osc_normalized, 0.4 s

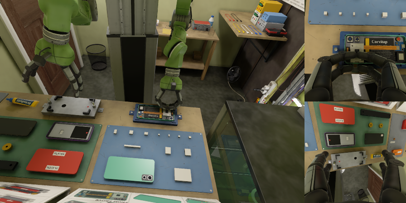R 354 -276 202, 6 -33 -94, -19 -93 31, 126, tips 18 -74 147, 18 74 147, -18 74 147, -18 -74 147. L 329 127 18, 44 -9 -89, -21 -98 0, 0, tips 18 10 130, 18 -5 130, -18 -13 130, -18 14 131. Base. Camera 797 -47 550, -69 15 -71, 14 99 7

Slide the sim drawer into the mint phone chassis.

[0.000, 0.000, 0.000, 0.000, 0.000, 0.000, -1.00, 0.000, 0.000, 0.000, 0.000, 0.000, 0.000, 0.000, 0.000, 0.000, 0.000, 0.000, 0.000, 0.002, -0.001, 0.000, 0.000, 0.000, 0.000, 0.71, 0.000, 0.033, 0.007, 0.000, -0.051, 0.008, 0.000, -0.038, 0.005, 0.000, 0.026, 0.011, 0.000, 0.000, 0.000]
